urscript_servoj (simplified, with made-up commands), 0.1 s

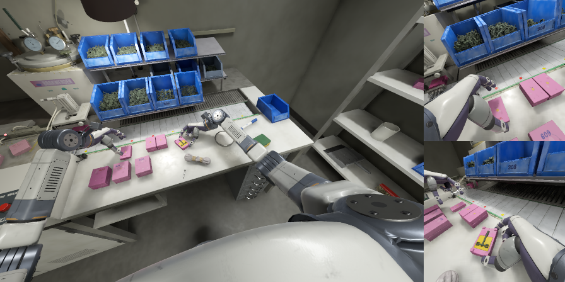R joints 40 16 -29 62 81 -64 -5, 627 -48 763, -35 65 -67, 89 46 -2, 44, tips 19 10 124, 17 91 125, 6 45 62, -10 43 56, -22 42 51. L joints 35 36 -23 89 50 -68 26, 646 244 824, 0 -37 -93, -100 0 0, 87, tips 15 4 124, 24 -98 126, 6 -97 125, -10 -40 66, -22 -39 59. Torso joints 623. Base. Camera 124 -25 1331, 62 -20 -76, -31 -95 0
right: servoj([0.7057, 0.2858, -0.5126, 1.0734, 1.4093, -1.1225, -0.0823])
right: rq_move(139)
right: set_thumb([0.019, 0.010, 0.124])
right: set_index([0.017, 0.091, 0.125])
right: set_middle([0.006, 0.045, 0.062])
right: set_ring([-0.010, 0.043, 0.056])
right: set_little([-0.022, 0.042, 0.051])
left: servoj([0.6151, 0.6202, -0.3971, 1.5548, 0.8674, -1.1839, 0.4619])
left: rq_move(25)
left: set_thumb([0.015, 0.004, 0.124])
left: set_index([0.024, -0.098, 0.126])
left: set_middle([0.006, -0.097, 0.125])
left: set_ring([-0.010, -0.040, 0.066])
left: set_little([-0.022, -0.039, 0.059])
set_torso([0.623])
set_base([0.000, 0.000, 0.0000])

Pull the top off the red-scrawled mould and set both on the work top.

right: servoj([0.7075, 0.2852, -0.5123, 1.0703, 1.4100, -1.1233, -0.0841])
right: rq_move(179)
right: set_thumb([0.022, 0.055, 0.111])
right: set_index([0.020, 0.036, 0.110])
right: set_middle([0.006, 0.045, 0.063])
right: set_little([-0.021, 0.041, 0.051])
left: servoj([0.6181, 0.6219, -0.3956, 1.5566, 0.8706, -1.1898, 0.4625])
left: set_index([0.024, -0.098, 0.125])
left: set_little([-0.021, -0.039, 0.059])
